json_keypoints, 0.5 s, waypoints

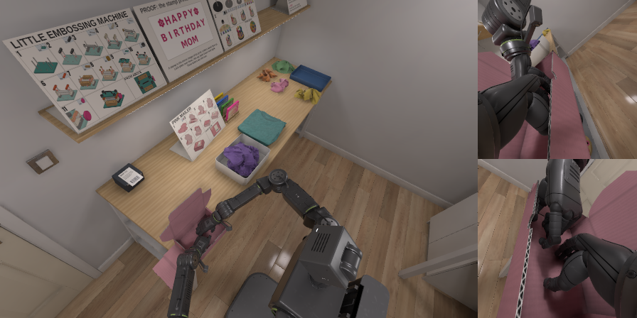R 517 -17 15, 0 1 -100, 54 84 0, 47, tips 12 10 104, 17 70 105, 3 68 105, -10 69 102, -23 71 92. L 475 42 22, 3 -17 -99, -18 97 -17, 28, tips 14 -12 90, 13 -68 92, 5 -37 63, -8 -34 55, -18 -33 50. Base. Camera 246 322 1169, 28 -57 -77, -82 -56 12
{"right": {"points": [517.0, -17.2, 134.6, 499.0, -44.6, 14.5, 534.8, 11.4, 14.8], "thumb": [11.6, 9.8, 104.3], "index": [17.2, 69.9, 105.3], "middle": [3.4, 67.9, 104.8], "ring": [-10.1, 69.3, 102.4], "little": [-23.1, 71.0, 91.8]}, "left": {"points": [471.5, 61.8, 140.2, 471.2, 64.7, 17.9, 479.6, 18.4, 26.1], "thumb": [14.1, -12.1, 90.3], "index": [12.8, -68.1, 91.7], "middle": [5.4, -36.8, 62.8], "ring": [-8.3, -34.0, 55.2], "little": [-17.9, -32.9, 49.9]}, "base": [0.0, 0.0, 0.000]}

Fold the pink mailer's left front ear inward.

{"right": {"points": [516.4, -18.4, 122.4, 498.5, -45.5, 2.4, 533.5, 9.6, 2.5], "thumb": [12.6, 12.0, 104.1], "index": [18.1, 69.8, 105.1], "middle": [3.3, 68.3, 105.3], "ring": [-10.1, 69.5, 102.4]}, "left": {"points": [477.5, 65.8, 138.8, 476.6, 69.3, 16.4, 487.1, 22.2, 24.8], "thumb": [13.7, -10.7, 90.3], "index": [12.5, -68.2, 91.6], "middle": [5.4, -36.9, 62.8], "ring": [-8.4, -33.8, 54.8], "little": [-17.4, -33.3, 49.0]}, "base": [-0.1, 0.0, 0.000]}
